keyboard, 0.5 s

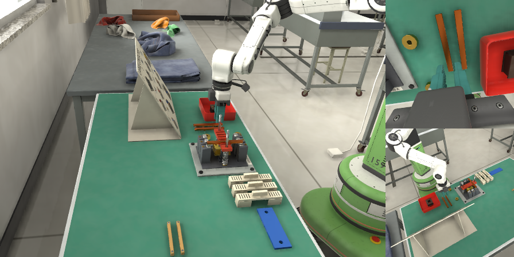R 125 586 1130, 0 100 0, -15 0 99, 19. Base. Camera 639, 2 49 87, 100 -4 0

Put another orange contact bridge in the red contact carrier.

> f33 s1
